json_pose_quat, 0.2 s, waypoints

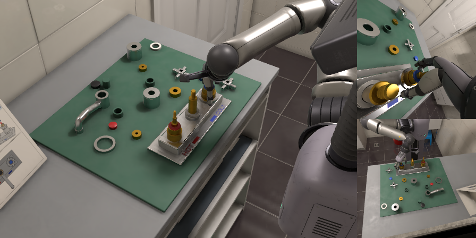R 384 -278 66, 0 0 -100, 41 -91 0, 70, tips 12 -2 104, 20 81 105, 5 81 105, -8 34 55. Camera 148 544 815, 26 -66 -71, -93 -37 1
{"arm": {"position": [0.384, -0.278, 0.066], "rotation": [0.001, 0.978, 0.209, -0.001], "gripper": 0.070, "thumb": [0.012, -0.002, 0.104], "index": [0.020, 0.081, 0.105], "middle": [0.005, 0.081, 0.105], "ring": [-0.008, 0.034, 0.055]}}

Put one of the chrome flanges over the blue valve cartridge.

{"arm": {"position": [0.388, -0.273, 0.112], "gripper": 0.071}}
